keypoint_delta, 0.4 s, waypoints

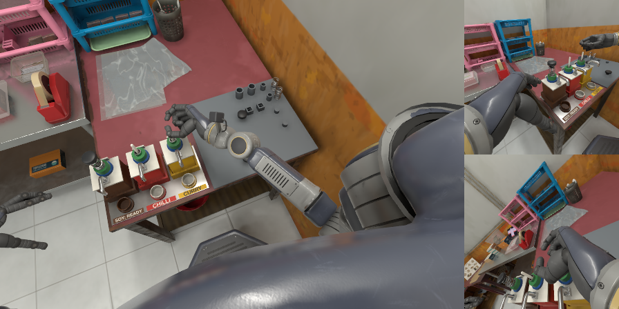R -188 528 348, -96 23 -14, -14 3 99, 8, tips 17 31 106, 18 63 108, 6 44 73, -10 42 64, -22 40 58. L -463 572 96, 55 79 26, 8 26 -96, 96, tips 15 12 123, 21 -106 124, 4 -106 125, -13 -107 122, -28 -104 102. Base. Head -22 64. Camera 764, 0 90 44, 100 0 0

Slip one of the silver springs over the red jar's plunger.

R484423504552605511553603511t500500500i500500500m500500500r500498502l501499501 L500500499
